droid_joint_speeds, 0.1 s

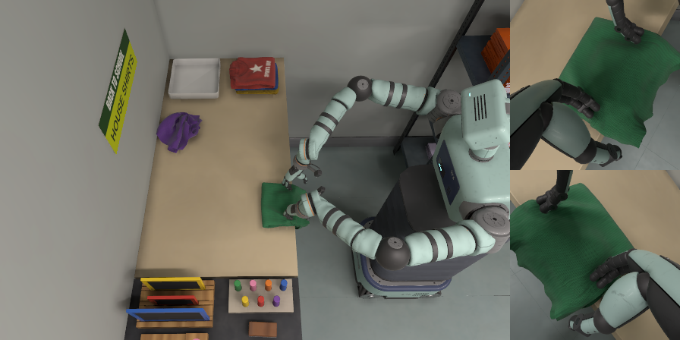R joints 103 40 -98 75 111 -63 64, 604 -71 850, -34 2 -94, 92 20 -33, 50, tips 12 8 104, 18 70 105, 3 70 105. L joints 101 40 -96 73 113 -64 55, 605 70 853, -34 2 -94, -89 32 33, 50, tips 13 -8 105, 18 -71 105, 3 -71 105. Torso joints 187. Base. Camera 755 631 2129, 1 -52 -86, -100 0 -1

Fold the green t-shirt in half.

[-0.02, -0.08, -0.09, -0.12, 0.00, 0.12, -0.09, 0.38, 0.000, 0.000, 0.000, 0.000, 0.000, 0.000, 0.000, 0.000, 0.000, -0.05, 0.02, -0.05, 0.09, -0.27, 0.23, 0.07, 0.37, 0.000, 0.000, 0.000, 0.000, 0.000, 0.000, 0.000, 0.000, 0.000, -0.009, 0.000, 0.000, 0.00]
